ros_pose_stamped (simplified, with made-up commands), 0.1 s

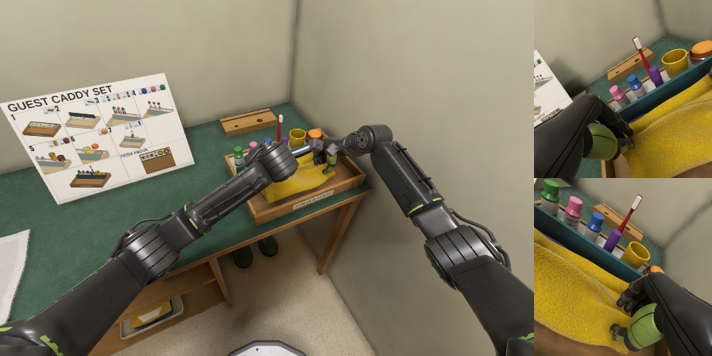R 646 -178 49, 1 12 -99, 91 41 6, 27, tips 15 26 124, 21 68 125, 4 68 125, -12 68 121, -28 70 109. L 573 -4 96, 18 -6 -98, -90 -42 -14, 1, tips 16 -37 126, 22 -54 127, 4 -53 126, -13 -47 122, -27 -49 109. Base. Head 0 48. Camera 103 -1 600, 67 0 -75, 0 -100 0
right_pose: {position: {x: 0.6464, y: -0.1777, z: 0.0490}, orientation: {x: -0.541, y: -0.839, z: -0.053, w: 0.027}}
right_gripper: {position: 0.0270}
right_thumb: {thumb_x: 0.0148, thumb_y: 0.0259, thumb_z: 0.1241}
right_index: {index_x: 0.0208, index_y: 0.0680, index_z: 0.1254}
right_middle: {middle_x: 0.0038, middle_y: 0.0678, middle_z: 0.1253}
right_ring: {ring_x: -0.0124, ring_y: 0.0682, ring_z: 0.1215}
right_little: {little_x: -0.0277, little_y: 0.0702, little_z: 0.1090}
left_pose: {position: {x: 0.5733, y: -0.0045, z: 0.0964}, orientation: {x: -0.837, y: 0.538, z: -0.094, w: 0.023}}
left_gripper: {position: 0.0008}
left_thumb: {thumb_x: 0.0157, thumb_y: -0.0375, thumb_z: 0.1257}
left_index: {index_x: 0.0222, index_y: -0.0538, index_z: 0.1267}
left_middle: {middle_x: 0.0045, middle_y: -0.0527, middle_z: 0.1260}
left_ring: {ring_x: -0.0125, ring_y: -0.0471, ring_z: 0.1219}
left_little: {little_x: -0.0272, little_y: -0.0487, little_z: 0.1095}
base: {forward: 0.0000, left: 0.0000, turn_left: 0.000}
head: {pan: -0.001, tilt: 0.839}

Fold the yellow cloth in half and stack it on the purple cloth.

right_pose: {position: {x: 0.6465, y: -0.1777, z: 0.0489}, orientation: {x: -0.541, y: -0.839, z: -0.054, w: 0.026}}
right_gripper: {position: 0.0219}
right_thumb: {thumb_x: 0.0148, thumb_y: 0.0300, thumb_z: 0.1241}
right_index: {index_x: 0.0208, index_y: 0.0630, index_z: 0.1254}
right_middle: {middle_x: 0.0038, middle_y: 0.0628, middle_z: 0.1253}
right_ring: {ring_x: -0.0124, ring_y: 0.0632, ring_z: 0.1215}
right_little: {little_x: -0.0277, little_y: 0.0652, little_z: 0.1090}
left_pose: {position: {x: 0.5732, y: -0.0045, z: 0.0965}, orientation: {x: -0.837, y: 0.538, z: -0.094, w: 0.023}}
left_gripper: {position: 0.0000}
left_thumb: {thumb_x: 0.0172, thumb_y: -0.0633, thumb_z: 0.1157}
left_index: {index_x: 0.0199, index_y: -0.0380, index_z: 0.1207}
left_middle: {middle_x: 0.0044, middle_y: -0.0457, middle_z: 0.1225}
left_ring: {ring_x: -0.0125, ring_y: -0.0477, ring_z: 0.1218}
left_little: {little_x: -0.0271, little_y: -0.0487, little_z: 0.1095}
base: {forward: -0.0001, left: 0.0001, turn_left: 0.000}
